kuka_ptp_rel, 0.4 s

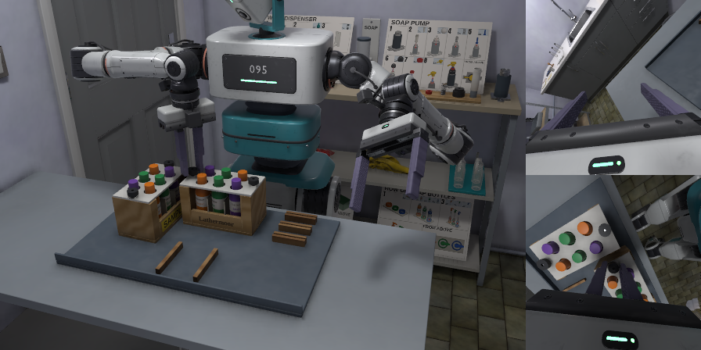R joints 101 34 -87 116 -78 94 -149, 373 -103 984, 0 0 -100, -78 63 0, 30. L joints 18 57 8 129 -132 83 -12, 526 374 1054, 82 0 -57, -37 -76 -53, 128. Torso joints 341. Base. Camera 1412 439 1541, -85 -29 -45, -31 95 -2

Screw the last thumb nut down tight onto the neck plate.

R: PTP_REL {A1 0.86, A2 0.12, A3 -1.06, A4 -0.33, A5 0.60, A6 -0.89, A7 -3.00}
R: GRIP(0.0)
L: PTP_REL {A1 0.01, A2 -0.03, A3 -0.10, A4 -0.04, A5 -0.07, A6 -0.05, A7 0.00}
